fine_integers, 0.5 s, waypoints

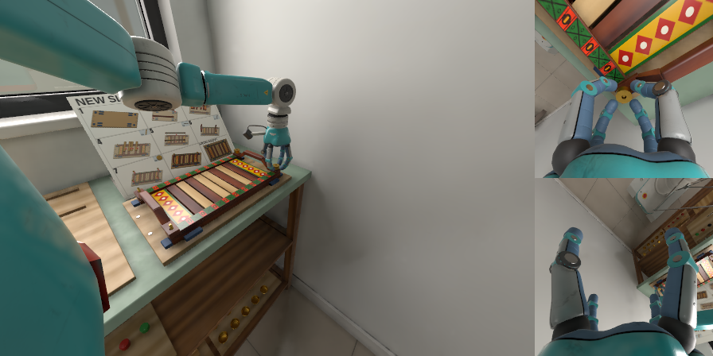R 444 -61 394, 0 0 -100, 0 100 0, 126, tips 0 -73 123, 72 0 123, 0 72 123, -72 0 123. L 545 383 62, -1 0 -100, -17 99 0, 30, tips 0 21 123, 22 0 123, 0 -22 123, -21 0 123. Base. Head 42 32. Camera 143 60 331, 63 57 -53, 67 -74 0
44433,-6115,39430,-2,-31400,-3,12610,0,-7257,12321,7238,0,12328,0,7238,12328,-7238,0,12328,54517,38272,6153,2628,-31177,-44,2997,0,2143,12309,2156,0,12322,0,-2195,12316,-2112,0,12341,0,0,0,7307,5564

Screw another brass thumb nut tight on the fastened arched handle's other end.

44443,-6107,39434,-2,-31409,-3,12610,0,-7253,12323,7235,0,12329,0,7235,12329,-7235,0,12329,54502,38289,6120,15230,-27426,-123,3010,0,2093,12307,2168,0,12318,0,-2118,12309,-2123,0,12337,10,0,-2,7298,5561
